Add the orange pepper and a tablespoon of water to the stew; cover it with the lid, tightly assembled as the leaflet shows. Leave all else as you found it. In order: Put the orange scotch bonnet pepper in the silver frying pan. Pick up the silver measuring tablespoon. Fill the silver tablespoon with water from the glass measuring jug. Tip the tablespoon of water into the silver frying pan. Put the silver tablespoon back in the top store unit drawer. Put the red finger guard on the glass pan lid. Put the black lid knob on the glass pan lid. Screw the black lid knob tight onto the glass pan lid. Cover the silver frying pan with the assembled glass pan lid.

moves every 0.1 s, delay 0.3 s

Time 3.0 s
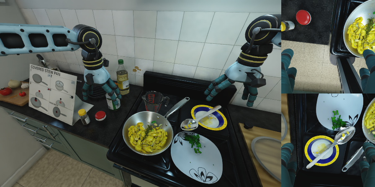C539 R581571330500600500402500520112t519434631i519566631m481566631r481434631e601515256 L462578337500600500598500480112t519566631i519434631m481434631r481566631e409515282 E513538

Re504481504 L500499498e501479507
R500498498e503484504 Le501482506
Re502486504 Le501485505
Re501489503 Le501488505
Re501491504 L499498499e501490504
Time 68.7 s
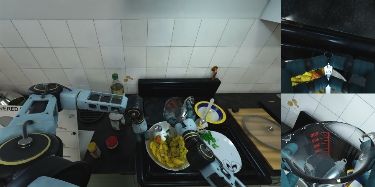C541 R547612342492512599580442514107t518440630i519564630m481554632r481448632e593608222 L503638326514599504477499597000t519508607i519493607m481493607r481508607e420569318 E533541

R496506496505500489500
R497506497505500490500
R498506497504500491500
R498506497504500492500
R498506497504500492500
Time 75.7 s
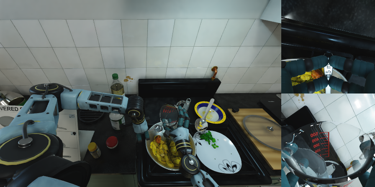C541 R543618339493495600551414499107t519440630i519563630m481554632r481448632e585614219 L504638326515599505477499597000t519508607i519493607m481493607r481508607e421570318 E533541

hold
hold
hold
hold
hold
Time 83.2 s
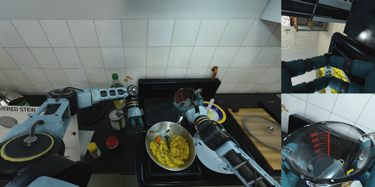C541 R560606353488520597591464519107t519440630i519563630m481554632r481448632e600598230 L497630320518557420480582554000t519508607i519493607m481493607r481508607e428575320 E533541

R486507503498500505500 L494483501537513501500
R476514506496500509500 L493482501537514501500
R468518508495500512500 L491479503536517500500
R464522510494500513500e474510517 L486469506530525499500
R462522511494500514500e472509518 L481460510523533498500
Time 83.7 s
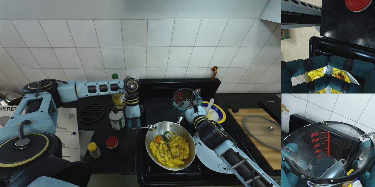C541 R558608354488521597592466519107t519440630i519563630m481554632r481448632e598598231 L494623321506591459489541591000t519508607i519493607m481493607r481508607e418566317 E533541

R462523511494500514500e470508518 L477451513514541499500
R463523510494500514500e469507516 L474446515507546499500
R466524508495500512500 L473442516502549500500
R471525507496500510500 L473443516500548501500
R480525504497499507500 L477449514499543501500
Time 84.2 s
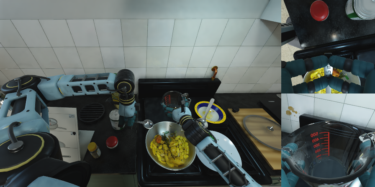C541 R544617359483527595597485521107t518440630i519563630m481554632r481448632e588602237 L488610326501600498525501597000t519508607i519493607m481493607r481508607e412559313 E533541

R488525501 L482459511499535501500
R495524499499500502500 L489473506499522500500
R498521498
R500518497 L498495499500504500500
R500514497 L499498498
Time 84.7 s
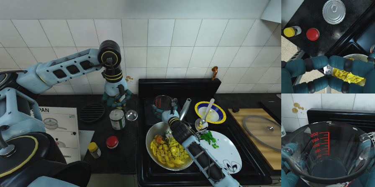C541 R533628362479530593597499522107t518440630i519563630m481554632r481448632e577605241 L478588333500600501578499563000t519508607i519493607m481493607r481508607e408554309 E533541

R500511497
R500507498
R500504498
R500502498t500524502i500462502m500467499r500531499
Rt500508502i500487503m500489501r500510501
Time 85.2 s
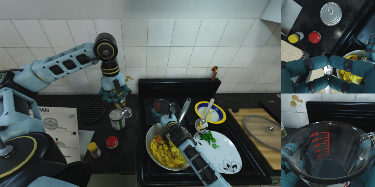C541 R533636362479531593598500522107t518440630i519563630m481554632r481448632e572608240 L476585334500600500583500555000t519508607i519493607m481493607r481508607e407554309 E533541

Rt500499500i500501500m500501500r500499500
Rt500497500i500503500m500503500r500497500
Rt500495501i500504501m500504501r500495501
Rt500489497i500510496m500514497r500483496
Rt500489497i500509496r500485496
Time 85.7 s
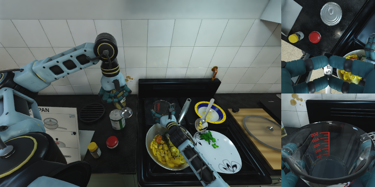C541 R533637362479531593597500522112t518438630i519566629m481556632r481446632e571608240 L476585334500600500583500555000t519508607i519493607m481493607r481508607e407554309 E533541

Rt500494498i500504498
Rt501500500i500498501
Rt500503501i500496502
hold
hold
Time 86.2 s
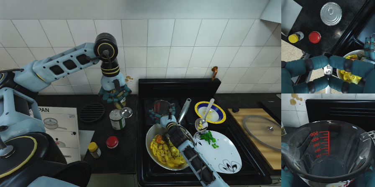C541 R533638362479531593598500522112t518426627i519575626m481569629r481431629e571608240 L476585334500600500583500555000t519508607i519493607m481493607r481508607e407554309 E533541

Rr500499500
hold
hold
hold
hold
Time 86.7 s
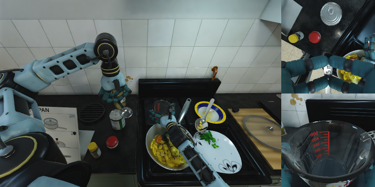C541 R533638362479531593598500522112t519429628i519572628m481571629r481429628e571608240 L476585334500600500583500555000t519508607i519493607m481493607r481508607e407554309 E533541

hold
hold
hold
hold
hold
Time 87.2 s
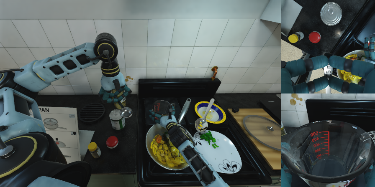C541 R533638362479531593598500522112t519429628i519572628m481571629r481429628e571608240 L476585334500600500583500555000t519508607i519493607m481493607r481508607e407554309 E533541

R501495492
R503490486
R505484477e523503485
R506480470
R507476465
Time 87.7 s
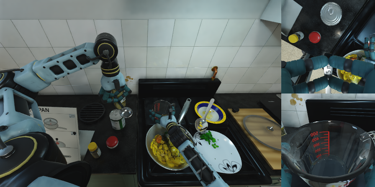C541 R533637362479531593598500522112t519429628i519572628m481571629r481429628e572608240 L476585334500600500583500555000t519508607i519493607m481493607r481508607e407554309 E533541

R508474461
R509472457
R511470452
R517469447498500500500e536494465
R524472445494501500500e541486465
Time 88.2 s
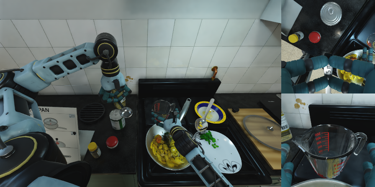C541 R535629350479531593598500522112t519429628i519571628m481571629r481429628e582610231 L476585334500600500583500555000t519508607i519493607m481493607r481508607e407554309 E533541

R536479449488503500500e545477469
R546486454483505500500e545470474
R554492459479506499500
R557495463476506499500
R558497464475506499500
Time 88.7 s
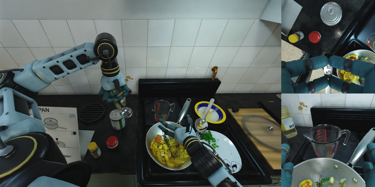C541 R544618330480536591598502520112t518429628i519571628m481571629r481429628e597607217 L476585334500600500583500555000t519508607i519493607m481493607r481508607e407554309 E533541

R559497465475506499500
R559497465475506499500e526462483
R559497465475506499500
R560497465475507499500
R560497465475507499500
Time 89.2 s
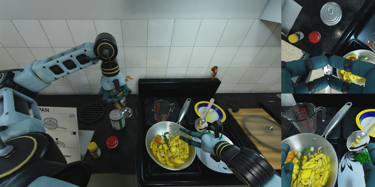C541 R569617314489566575599505510112t518429628i519571628m481571629r481429628e615590206 L476585334500600500583500555000t519508607i519493607m481493607r481508607e407554309 E533541

R560497465475507499500
R559498465475507499500
R559498466475507499500
R558498467475507499500
R551498471478506499500
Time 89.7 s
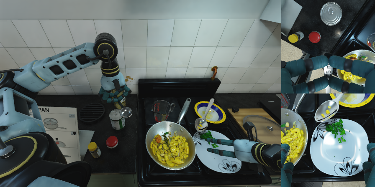C541 R592617301496585552600505500112t518429628i519571628m481571629r481429628e620581202 L476585334500600500583500555000t519508607i519493607m481493607r481508607e407554309 E533541

R541498476482505500500
R526498484
R513498491494502500500
hold
hold
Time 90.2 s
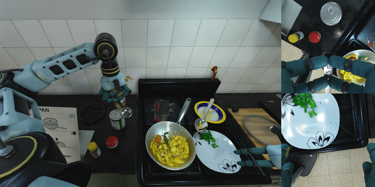C541 R614617289500597523600502490112t518429628i519571628m481571629r481429628e622575201 L476585334500600500583500555000t519508607i519493607m481493607r481508607e407554309 E533541

hold
hold
hold
R500500499
R500500500e501497501
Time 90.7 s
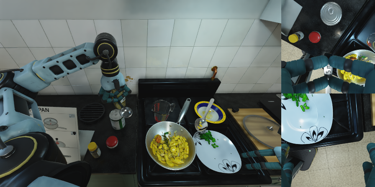C541 R617617287501598518599501489112t518429628i519571628m481571629r481429628e622575201 L476585334500600500583500555000t519508607i519493607m481493607r481508607e407554309 E533541

hold
hold
R500500499
hold
hold
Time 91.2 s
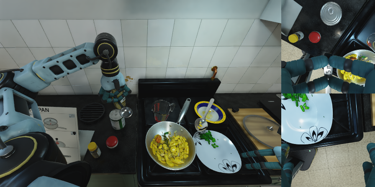C541 R617617287501598517599501489112t518429628i519571628m481571629r481429628e622574202 L476585334500600500583500555000t519508607i519493607m481493607r481508607e407554309 E533541

B499501499
B495505496
B490511492
R497498498500500499500 L497499498500500500500 B484518487
B479524483
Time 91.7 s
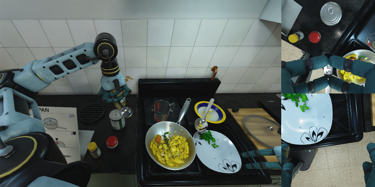C541 R617617287501598517599501489112t518429628i519571628m481571629r481429628e621574201 L476585334500600500583500555000t519508607i519493607m481493607r481508607e406554309 E533541

B474529479
B470534476
B466539473
B462544469
B459547467
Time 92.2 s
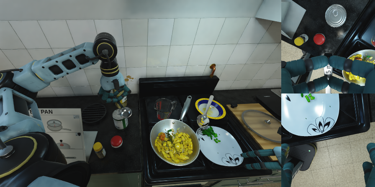C541 R617617287501598517599501489112t518429628i519571628m481571629r481429628e622574201 L475585334500600500583500555000t519508607i519493607m481493607r481508607e406554309 E533541

B457550465
B455552463
B454554462
B454554462
B454554462
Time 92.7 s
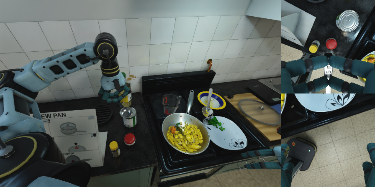C541 R617617287501598517599501489112t518429628i519571628m481571629r481429628e618574199 L476585334500600500583500555000t519508607i519493607m481493607r481508607e404554310 E533541

B454554462
B455553463
B457550464
B459547466
B462543469
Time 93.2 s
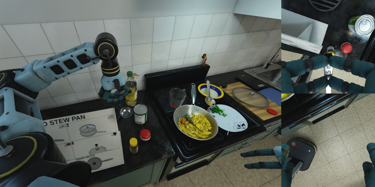C541 R617617287501598517599501489112t518429628i519571628m481571629r481429628e622574202 L476585334500600500583500555000t519508607i519493607m481493607r481508607e407554310 E533541

B465539472
B469535475
B474530479
B479525483
B483519487
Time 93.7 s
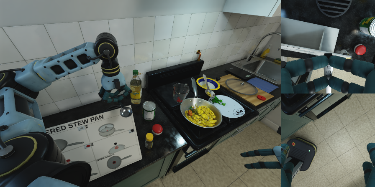C541 R618617287502598517599500489112t518429628i519571628m481571629r481429628e623574202 L476585334500600500583500555000t519508607i519493607m481493607r481508607e408554310 E533541

B488512491
B494506495
hold
hold
hold
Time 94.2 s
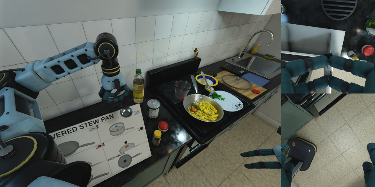C541 R618617287502598517599500489112t518429628i519571628m481571629r481429628e624574202 L476585334500600500583500555000t519508607i519493607m481493607r481508607e409554310 E533541

hold
hold
L486500500500505500500
L474501503500510500500
L458502507500516500500
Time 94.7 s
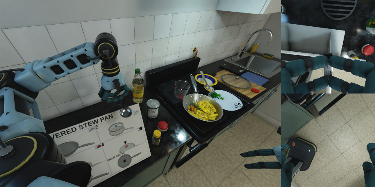C541 R617617287501598517599501489112t518429628i519571628m481571629r481429628e622574201 L476585334500600500583500555000t519508607i519493607m481493607r481508607e407554309 E533541

L445502510500521500500
L436502511500524500500
L432502511500526500500
L432502511500526500500
L433503511501526500500e482497459
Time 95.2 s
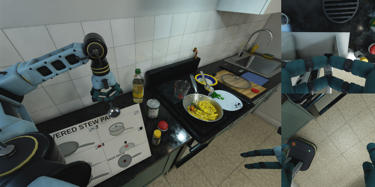C541 R617617287501598517599501489112t518429628i519571628m481571629r481429628e622574202 L464586336500600500591500542000t519508607i519493607m481493607r481508607e399552301 E533541

L434507512501527500500
L435512513501528501500
L438521513500528501500
L441529514501529501500
L447538514501529501500
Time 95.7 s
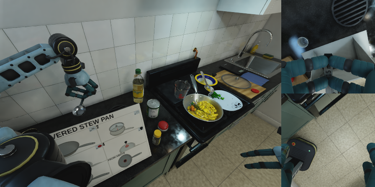C541 R618617287501598517599501489112t518429628i519571628m481571629r481429628e622574202 L437587341501600500600499506000t519508607i519493607m481493607r481508607e391550282 E533541

L453545514501528501500e498503493
L460551513501527501500
L464555513501527501500
L467557513501527501500
L468558513501526501500
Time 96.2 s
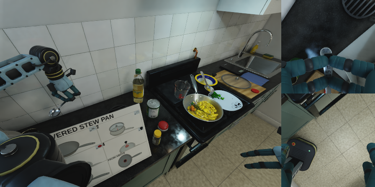C541 R618617287502598517599500489112t518429628i519571628m481571629r481429628e623574202 L412602347501600500593499463000t519508607i519493607m481493607r481508607e389550274 E533541

L470559512501524501500
L473561512501521500500e506509522
L478563511501516501500e508511525
L483564510501512501500e510512529
L489563508e512512531
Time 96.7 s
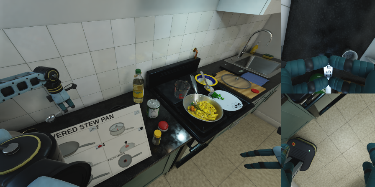C541 R618617287502598517599500489112t518429628i519571628m481571629r481429628e622574202 L399623352501600499575499434000t519508607i519493607m481493607r481508607e390551278 E533541

L494560506
L498553503
L500544501
L501534500
L501525499
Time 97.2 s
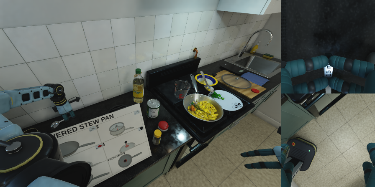C541 R618617287502598517599500489112t518429628i519571628m481571629r481429628e623574202 L392651356501600499563499423000t519508607i519493607m481493607r481508607e395556293 E533541

L501518499
L501512498501500500500
L501508499
Lt500498499m500501501
Lt500501500i500499499m500497503r500502503
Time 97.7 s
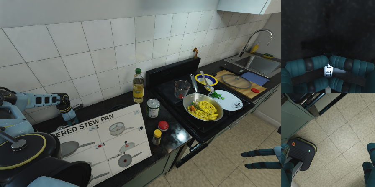C541 R618617287502598517599500489112t518429628i519571628m481571629r481429628e622574202 L392663357500600499563499423000t519508608i519492608m481493606r481508606e398559298 E533541

Lt500508500i500492500m500490504r500509504
Lt500512500i500487500m500486504r500514504
Lt500511500i500488500m500485504r500515504
Li500491498m500486504r500509501
Li500496499m500493501
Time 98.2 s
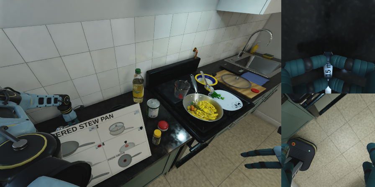C541 R617617287502598517599500489112t518429628i519571628m481571629r481429628e622574202 L391665357499600499563500423005t519511609i519489609m481492605r481508605e399560300 E533541

Li500499500m500498500r500501500
Lm500501500
hold
hold
hold
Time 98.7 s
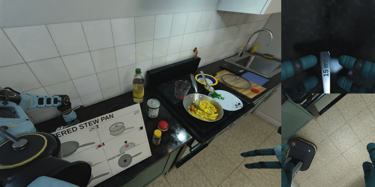C541 R618617287502598517599500489112t518429628i519571628m481571629r481429628e623574202 L392665357500600500563500423028t519522609i519477609m481476609r481522609e399560299 E533541

L500490499
L501479498
L502466498
L503455497500498500500
L508447496500494500500e483489471
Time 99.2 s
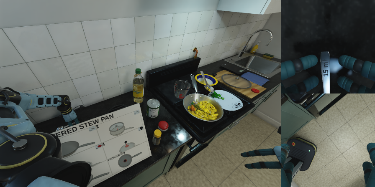C541 R618617287502598517599500489112t518429628i519571628m481571629r481429628e623574202 L392665357500600500563500423028t519522609i519478609m481478609r481522609e399559299 E533541

L515442493500490500500e484490469
L524439491500484500500e487490469
L531437488500480500500e489492472
L536437487499476500500
L539437486499475500500
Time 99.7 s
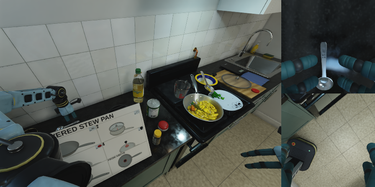C541 R618616287502598517599500489112t518429628i519571628m481571629r481429628e623574202 L394647356500600500567500426028t519522609i519478609m481478609r481522609e393555288 E533541

L540437485499474500500
L540437485499474500500
L540437484499474499500
L540438484499473499500e501501503
L544441484499473499500
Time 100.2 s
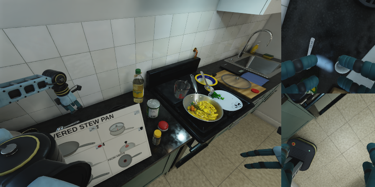C541 R618617287502598517599500489112t518429628i519571628m481571629r481429628e622574202 L410620351500600501589501454028t519522609i519478609m481478609r481522609e389551277 E533541

L549446484499472500500
L556454484498472500500
L562462484498472500500
L567473484499472499500
L571481484499472499500
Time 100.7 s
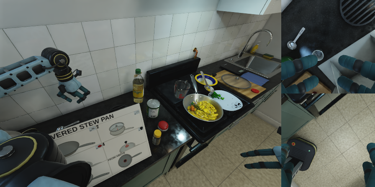C541 R618617287502598517599500489112t518429628i519571628m481571629r481429628e623574202 L426598346500600501599500487028t519522609i519478609m481478609r481522609e390551279 E533541

L573488484499473499500
L574492485499474499500
L574495485499474499500
L574496484500474499500
Re500500500 L574499482500473499500e550503548
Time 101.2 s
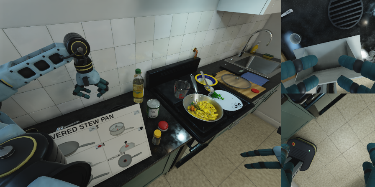C541 R618617287502598517599500489112t518429628i519571628m481571629r481429628e622574202 L456586341499600501596500530028t519522609i519478609m481478609r481522609e398552299 E533541

L573503479500473499500
L569510474500473499500
L565517469500472499500
L559526463500473499500
L552532460500474499500
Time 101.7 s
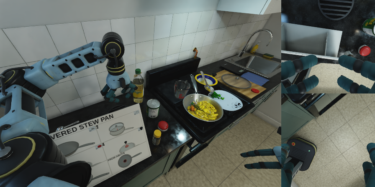C541 R617617287502598517599500489112t518429628i519571628m481571629r481429628e622574202 L486586335499600500578500563028t519522609i519478609m481478609r481522609e417554318 E533541

L542531463499477499500
L531527469499482499500
L519517480499488499500
L509509489
L502503495500498499500
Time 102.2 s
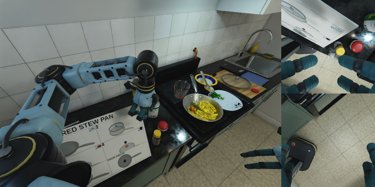C541 R617617287502598517599500489112t518429628i519571628m481571629r481429628e622574202 L507595323499600501552500585028t519522609i519478609m481478609r481522609e432557326 E533541

hold
L499500499
hold
hold
hold
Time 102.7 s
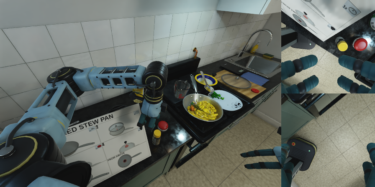C541 R617617287502598517599500489112t518429628i519571628m481571629r481429628e622574202 L512600318500600500543500590028t519522609i519478609m481478609r481522609e437559327 E533541

L499500500
hold
hold
hold
Lt500501501
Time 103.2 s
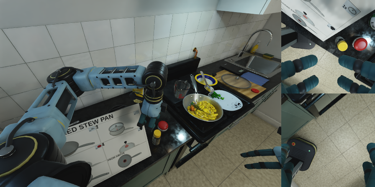C541 R617617287501598517599501489112t518429628i519571628m481571629r481429628e622574202 L512600318500600500544500590028t519522609i519478609m481478609r481522609e437559327 E533541

Lt500505507i500495507m500495507r500505507
Lt500518518i500482518m500482518r500518518
Lt500532521i500466522m500466522r500534522
Lt500536515i500466516m500465516r500535516
Li500471506m500471506r500529506
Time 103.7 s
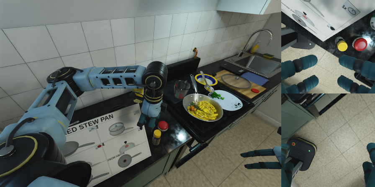C541 R617617287501598517599501489112t518429628i519571628m481571629r481429628e622574202 L512600318500600500544500590030t519523611i519477610m481477610r481523610e437559327 E533541

hold
Lt500505499
hold
hold
B501499501
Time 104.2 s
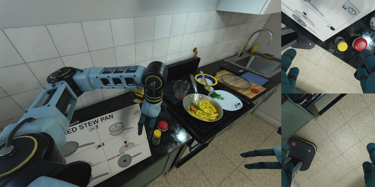C541 R617617287501598517599501489112t518429628i519571628m481571629r481429628e622574202 L512600318500600500544500590111t519563632i519436631m481436631r481564631e437559327 E533541

B503496502
B506493502
B508490503
B511487505
B513485507
